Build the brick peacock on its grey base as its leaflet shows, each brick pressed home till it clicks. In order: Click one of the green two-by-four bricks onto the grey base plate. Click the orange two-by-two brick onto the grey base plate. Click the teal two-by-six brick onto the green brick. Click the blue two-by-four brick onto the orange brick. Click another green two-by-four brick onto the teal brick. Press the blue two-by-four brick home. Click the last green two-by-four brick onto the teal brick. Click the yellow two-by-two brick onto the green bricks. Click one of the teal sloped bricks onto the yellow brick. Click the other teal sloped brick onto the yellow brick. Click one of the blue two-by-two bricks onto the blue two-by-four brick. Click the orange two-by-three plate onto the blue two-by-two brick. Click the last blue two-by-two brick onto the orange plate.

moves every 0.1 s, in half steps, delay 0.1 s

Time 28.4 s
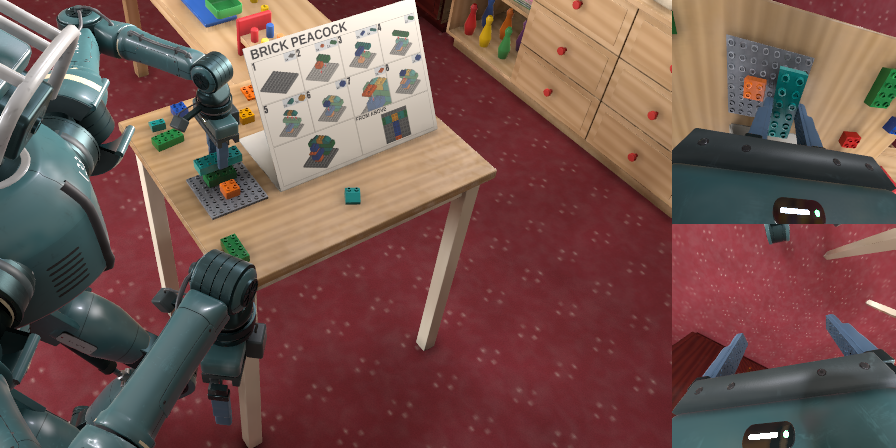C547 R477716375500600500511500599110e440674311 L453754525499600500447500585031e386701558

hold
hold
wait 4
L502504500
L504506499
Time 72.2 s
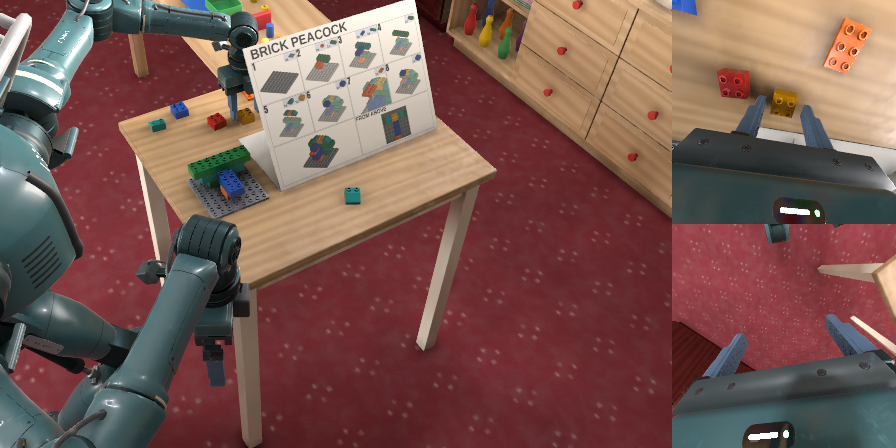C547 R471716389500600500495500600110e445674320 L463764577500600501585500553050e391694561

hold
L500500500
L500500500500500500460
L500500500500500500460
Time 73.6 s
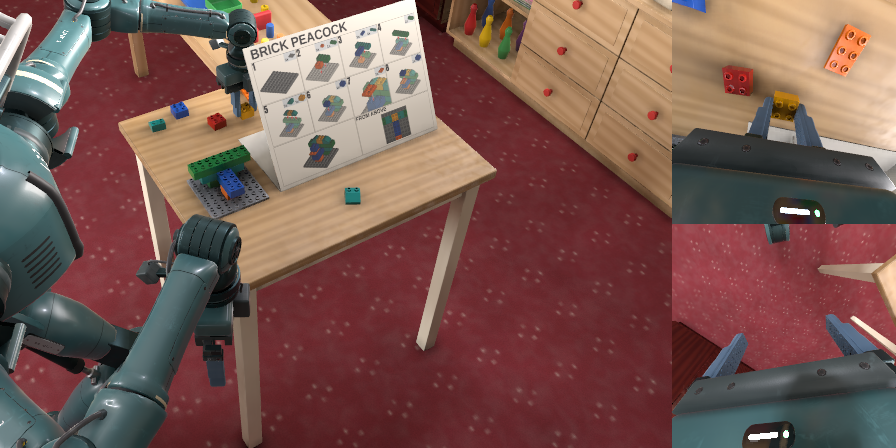C547 R471716389500600500495500600110e445674320 L462760576500600501581500559031e390693561

L445438463500440500500
L432450449500438502500
Re500500500 L432464437498438502500e432512494
L438474426498438500500
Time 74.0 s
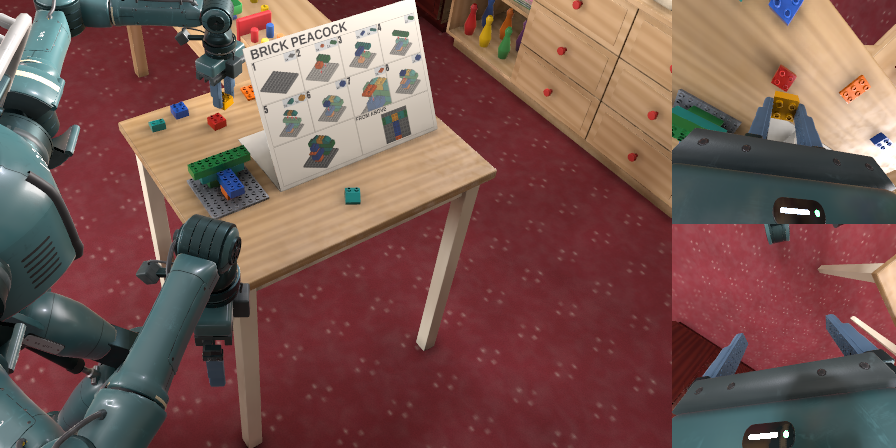C547 R471716389500600500495500600110e445674320 L450748568500600501548499588031e377693562

L456480413498438500500
L473482405498438502500
L499484403498438502500
L519484403500438500500
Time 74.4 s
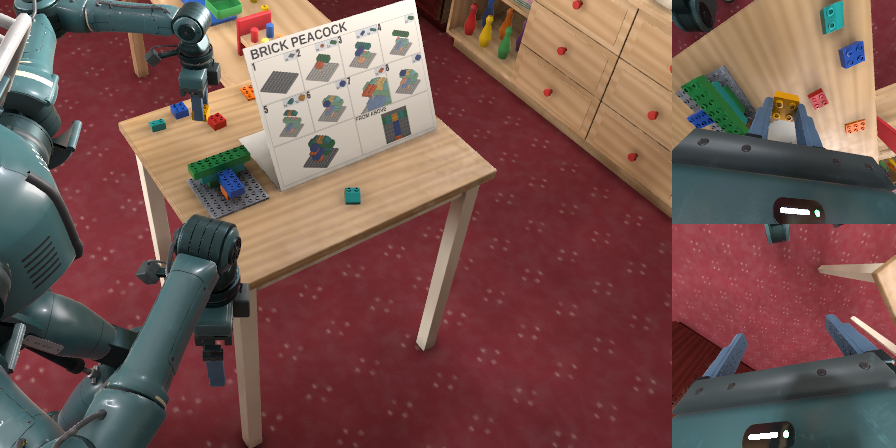C547 R471716389500600500495500600110e445674320 L442744549500600501504499600031e368695560

L536488406500438500500
L545494414498438500500
L546504429498444500500
L539510446500456500500
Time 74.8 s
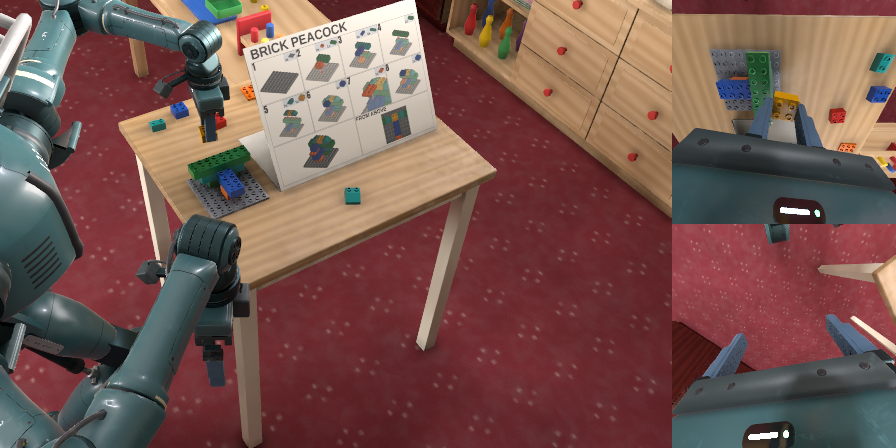C547 R471716389500600500495500600110e445674320 L450742530500600500461499592031e380692562

L523518471500474500500
L510522490
L502516500
hold
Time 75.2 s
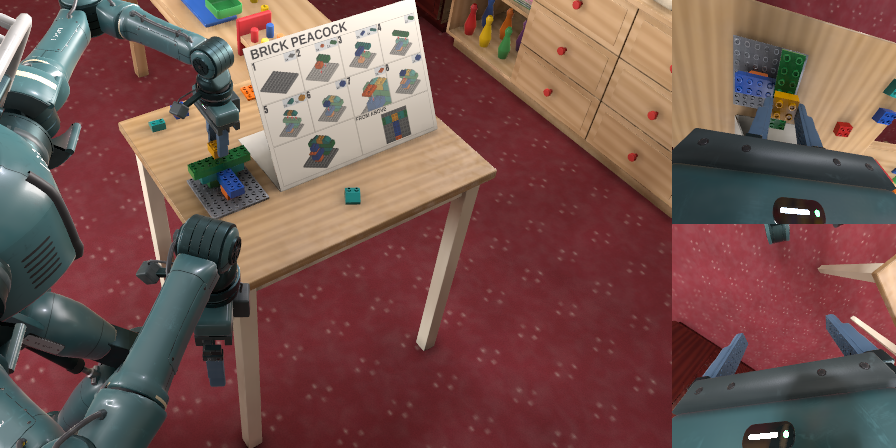C547 R471716389500600500495500600110e445674320 L454745525499600500446499584031e389692561

hold
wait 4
L502504498
L502508498
L502512498
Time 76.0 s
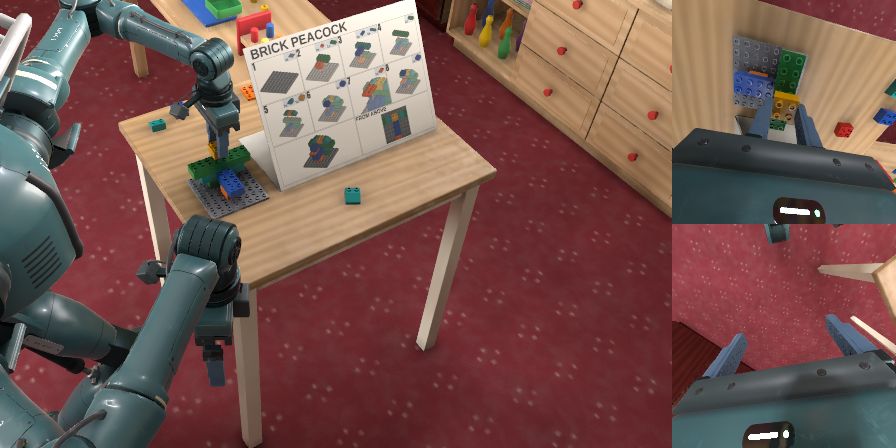C547 R471716389500600500495500600110e445674320 L454746525499600500447499585031e389692561

L500512500
L500512500
L500510500
L500512500
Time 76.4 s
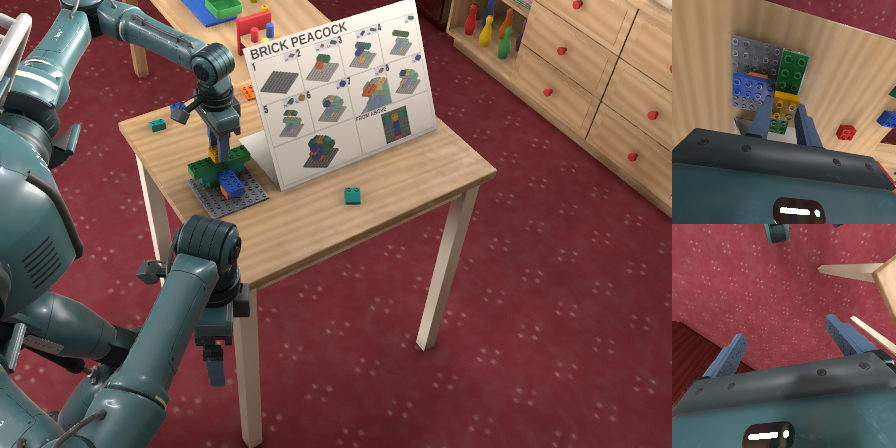C547 R471716389500600500495500600110e445674320 L454748525499600500447499585031e389692561

L498516500
L498520500
L496520501
L496520501500500500500
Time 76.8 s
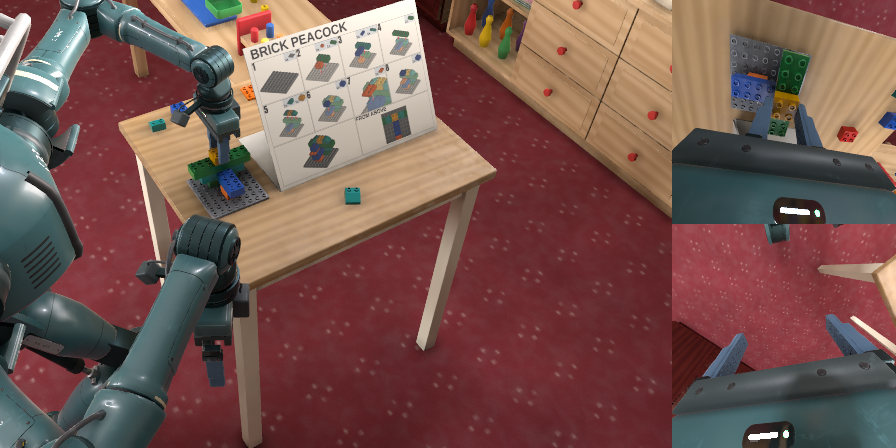C547 R471716389500600500495500600110e445674320 L454749525500600500447500585031e389692561

hold
hold
L498510500
L500502500500500502514
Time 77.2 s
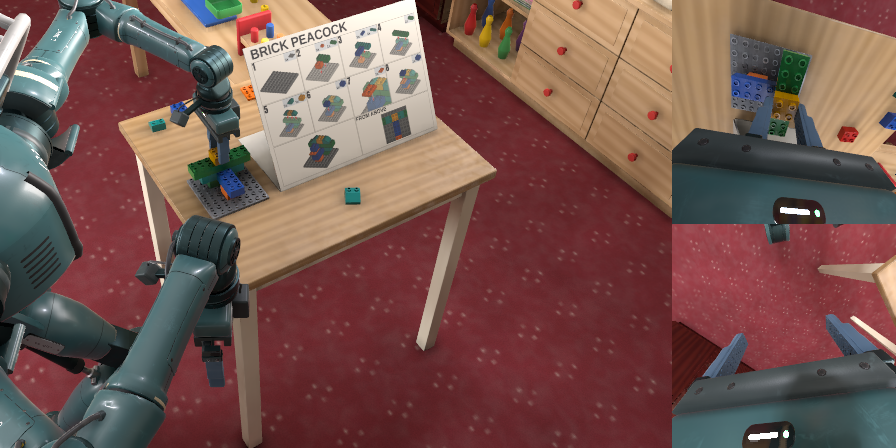C547 R471717389500600500495500600110e445674320 L454749525501600500447500585031e389692561

L500500500
hold
hold
L500498500
hold
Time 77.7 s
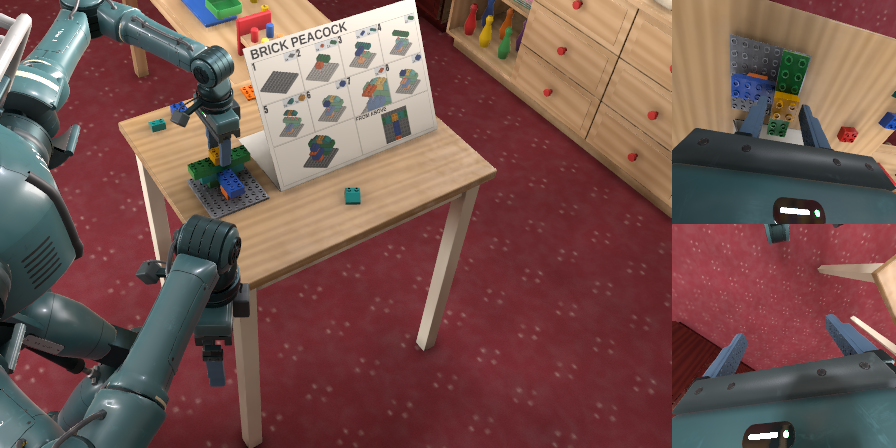C547 R471716389500600500495500600110e445674320 L454749525500600500447500585045e389692561

hold
hold
L500482500
L496466503500498500505
L481460520500486500500
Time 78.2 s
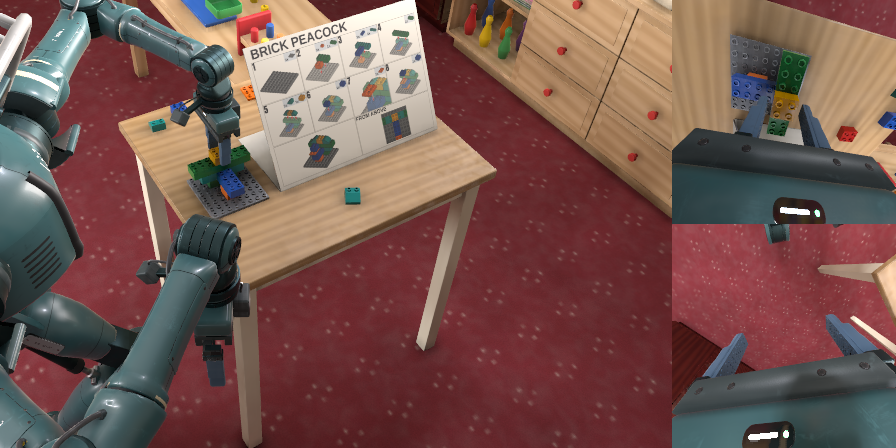C547 R471716389500600500495500600110e445674320 L454748525500600500447500585045e389692561

L461466542500470500500
L444488559500452500500
L435510567500440500500e406518495
Re500502500 L432524571500434500500e404522487
